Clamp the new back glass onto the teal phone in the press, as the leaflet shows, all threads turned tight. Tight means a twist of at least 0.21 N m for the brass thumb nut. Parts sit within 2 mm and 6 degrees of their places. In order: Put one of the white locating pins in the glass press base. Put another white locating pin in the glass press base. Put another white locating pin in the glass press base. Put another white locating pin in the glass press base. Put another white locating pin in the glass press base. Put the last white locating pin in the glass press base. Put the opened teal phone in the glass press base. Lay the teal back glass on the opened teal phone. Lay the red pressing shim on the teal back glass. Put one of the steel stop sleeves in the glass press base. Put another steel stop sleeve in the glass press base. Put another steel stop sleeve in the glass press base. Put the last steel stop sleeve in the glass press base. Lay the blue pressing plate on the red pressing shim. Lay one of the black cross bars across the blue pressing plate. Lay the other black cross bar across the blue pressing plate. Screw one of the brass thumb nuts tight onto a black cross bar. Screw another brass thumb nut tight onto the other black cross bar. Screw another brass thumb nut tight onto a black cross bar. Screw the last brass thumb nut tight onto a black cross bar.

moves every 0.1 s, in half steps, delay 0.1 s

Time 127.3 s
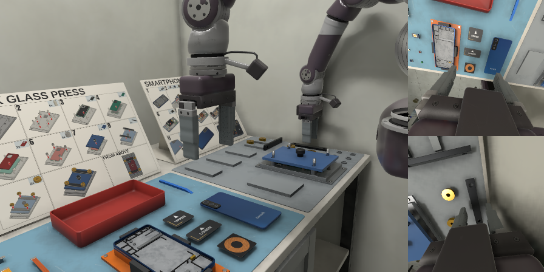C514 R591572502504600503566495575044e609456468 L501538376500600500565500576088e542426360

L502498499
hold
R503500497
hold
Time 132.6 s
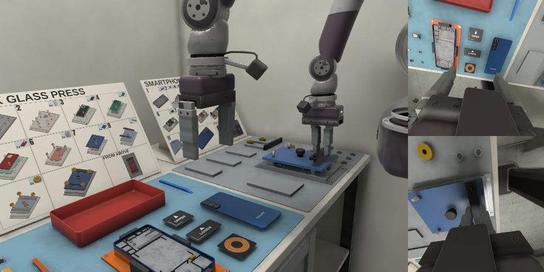C514 R580565444505600497575494434019e602443435 L501538376500600500565500576088e542426360

R502516499
R503516500
R503512500
R503506500
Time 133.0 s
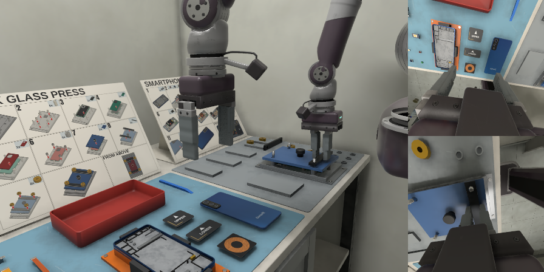C514 R579569444505600497575494434019e600446436 L500538376500600500565500576088e542426360

hold
R502500499
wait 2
R502500499500500500517
hold
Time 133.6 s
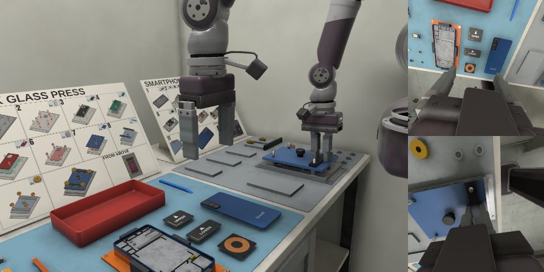C514 R579569444505600497575494434019e599446436 L501538376500600500565500576088e542426360

hold
hold
R501488502
R503466500
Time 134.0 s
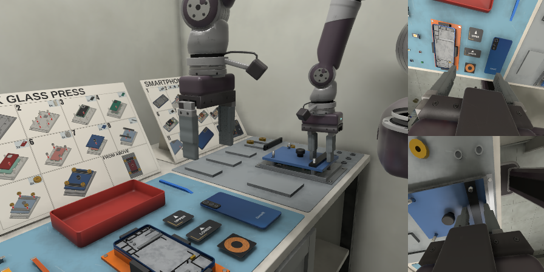C514 R579569444505600497575494434036e599446436 L501538376500600500565500576088e542426360

R498452520
R489452556
R480464589501500502500
R477478604501500502500
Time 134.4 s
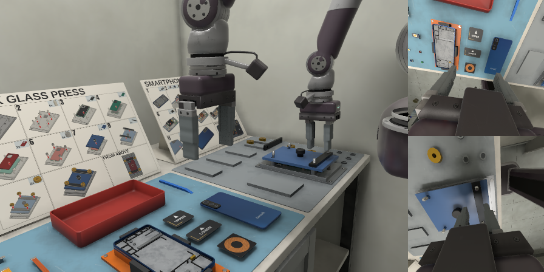C514 R578561449505600497575494434036e604441437 L501538376500600500565500576088e542426360

R475488611503500503500
R475496611
R476500610504500502500
R475504608504500502500
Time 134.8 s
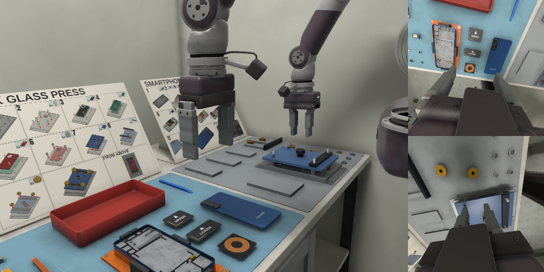C514 R572558472503600497575496434036e603444448 L500538376500600500565500576088e542426360

R473510610504500502500
R475518608504500502500
R477524601504500505500
R480530586
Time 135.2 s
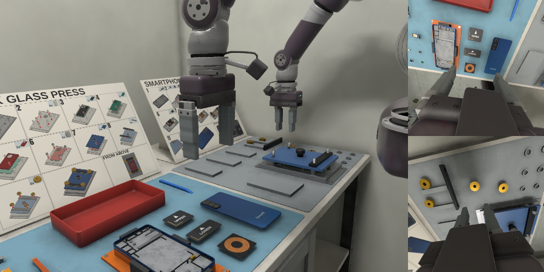C514 R566560495502600498575497434036e599454461 L501538376500600500565500576088e542426360

R486532565
R491530543
R496526524
R499520511
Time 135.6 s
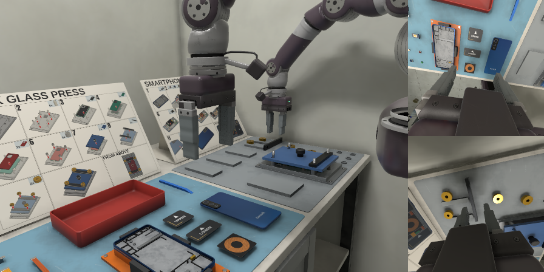C514 R562567510500600499575499434036e597465470 L501538376500600500565500576088e542426360

R500512503
R500506500
hold
hold
